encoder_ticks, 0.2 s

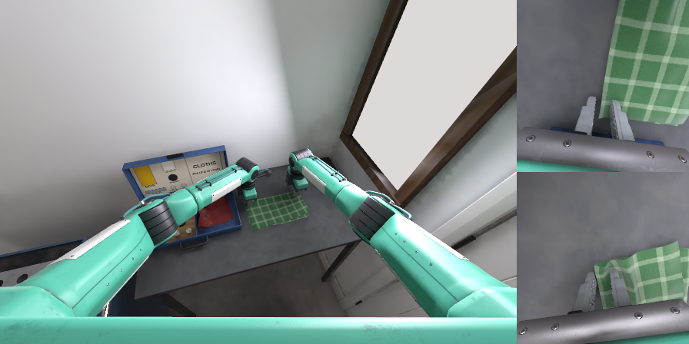R joints 50 7 -54 36 44 -73 97, 712 -160 17, -1 0 -100, -96 -27 1, 21. L joints 49 4 -68 45 49 -73 -35, 662 43 16, 0 -1 -100, -96 -27 0, 22. Torso joints 841. Base. Head 0 49. Camera 136 0 828, 65 0 -76, 0 -100 0
2614,2127,1433,2452,2550,1218,3149,21,2610,2091,1269,2564,2606,1216,1653,22,841,0,0,2048,2049,2609

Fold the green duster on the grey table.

2617,2121,1433,2440,2548,1226,3145,25,2612,2087,1270,2555,2605,1221,1650,26,841,0,0,2048,2050,2608
